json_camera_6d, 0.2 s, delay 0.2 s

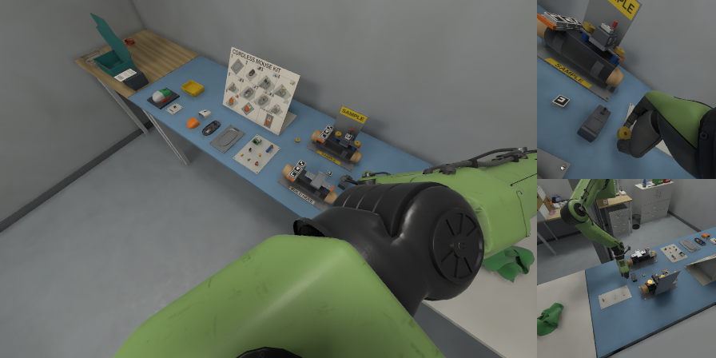R 391 35 776, 7 45 89, 64 -70 31, 10, tips 15 30 124, 16 64 125, 7 44 66, -10 41 57. Base. Camera 754, 0 -48 -88
{"arm": {"position": [0.391, 0.035, 0.776], "rotation": [-0.763, -0.551, 0.337, 0.643, -0.700, 0.310], "gripper": 0.010, "thumb": [0.015, 0.030, 0.124], "index": [0.016, 0.064, 0.125], "middle": [0.007, 0.044, 0.066], "ring": [-0.010, 0.041, 0.057]}, "base": [0.000, 0.000, 0.000]}

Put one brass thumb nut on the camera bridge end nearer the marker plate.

{"arm": {"position": [0.340, 0.011, 0.727], "rotation": [-0.754, -0.550, 0.357, 0.639, -0.741, 0.208], "gripper": 0.000, "thumb": [0.016, 0.044, 0.120], "index": [0.017, 0.051, 0.121], "middle": [0.007, 0.045, 0.063], "ring": [-0.010, 0.042, 0.056]}, "base": [0.000, 0.000, 0.000]}
